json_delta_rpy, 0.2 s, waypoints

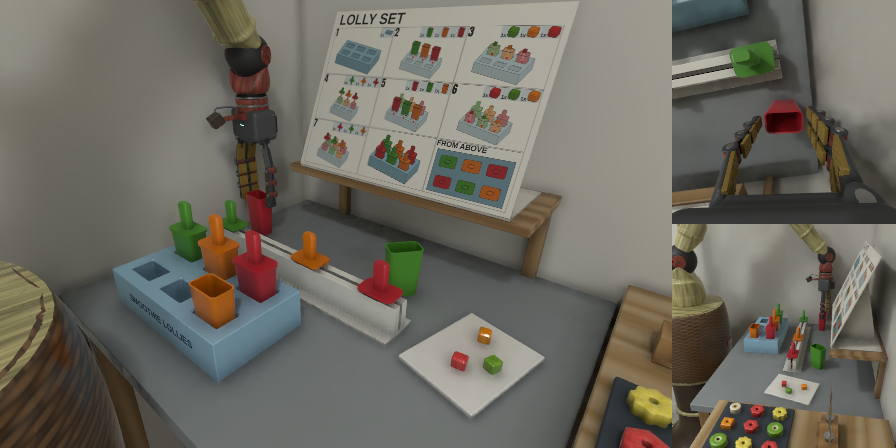R 652 164 90, 1 -1 -100, 23 97 0, 73. Camera 74 -431 394, 75 51 -42, 57 -82 1

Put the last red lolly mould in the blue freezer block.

{"arm": {"position": {"x": -0.3, "y": 0.4, "z": 0.2}, "rotation": {"roll": -0.1, "pitch": 0.1, "yaw": 0.0}, "grip": 0.41}}
